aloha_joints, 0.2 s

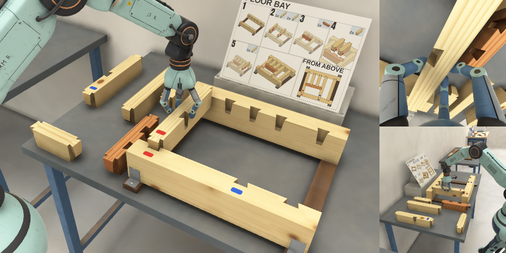R joints 42 39 81 4 55 -114, 412 -397 142, -3 -1 -100, 35 94 -2, 39, tips 0 -42 147, 15 13 143, -15 14 143. Torso joints 281. Base. Camera -505 -552 823, 77 10 -62, 16 -99 3
[0.741, 0.689, 1.409, 0.073, 0.966, -1.992, 0.28, 0.000, -0.042, 0.147, 0.015, 0.013, 0.143, -0.015, 0.014, 0.143, 0.281, 0.000, 0.000, 0.000]

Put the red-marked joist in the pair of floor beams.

[0.739, 0.710, 1.415, 0.074, 0.937, -1.990, 0.17, 0.000, -0.019, 0.141, 0.016, 0.000, 0.141, -0.015, -0.001, 0.140, 0.281, 0.000, 0.000, 0.000]
